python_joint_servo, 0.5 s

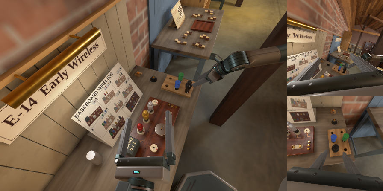R joints 23 80 -35 129 -129 67 52, 527 -449 159, 51 -2 -86, -4 -100 0, 63. L joints 47 49 -47 142 39 -36 -121, 533 33 417, 54 -84 -7, -76 -52 40, 128. Torso joints 829. Base. Camera 405 170 800, 41 -43 -81, -78 -62 -7
right.servo_j([0.402, 1.393, -0.612, 2.257, -2.245, 1.164, 0.915])
right.gripper.move(0.063)
left.servo_j([0.828, 0.858, -0.822, 2.471, 0.687, -0.632, -2.113])
left.gripper.move(0.128)
torso.move(0.829)
base.move(0.000, 0.000, 0.000)

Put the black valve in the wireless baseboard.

right.servo_j([0.394, 1.283, -0.645, 2.134, -2.316, 1.141, 0.851])
